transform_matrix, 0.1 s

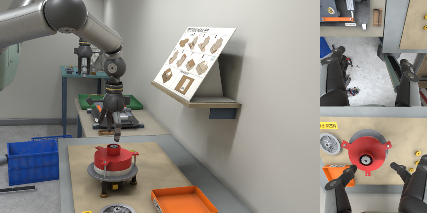R 492 -213 207, 1 0 -100, -16 99 0, 82, tips 0 -51 145, 23 103 128, 0 49 147, -23 99 133. L 398 391 323, 0 0 -100, 0 -100 0, 126, tips 0 76 145, 23 -74 147, 0 -74 147, -23 -74 147. Base. Camera 372 -1280 572, 25 94 -23, 97 -24 8
right matrix: -0.986 -0.164 0.012 0.492 -0.164 0.987 -0.001 -0.213 -0.012 -0.003 -1.000 0.207; gripper: 0.082; thumb: 0.000 -0.051 0.145; index: 0.023 0.103 0.128; middle: 0.000 0.049 0.147; ring: -0.023 0.099 0.133
left matrix: 1.000 0.000 -0.001 0.398 0.000 -1.000 -0.003 0.391 -0.001 0.003 -1.000 0.323; gripper: 0.126; thumb: 0.000 0.076 0.145; index: 0.023 -0.074 0.147; middle: 0.000 -0.074 0.147; ring: -0.023 -0.074 0.147
base: 0.000 0.000 0.000

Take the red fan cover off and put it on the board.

right matrix: -0.997 -0.071 0.002 0.492 -0.071 0.997 -0.005 -0.235 -0.002 -0.006 -1.000 0.198; gripper: 0.083; index: 0.023 0.102 0.129; ring: -0.023 0.102 0.129
left matrix: 1.000 0.000 0.000 0.398 0.000 -1.000 -0.002 0.391 0.000 0.002 -1.000 0.323
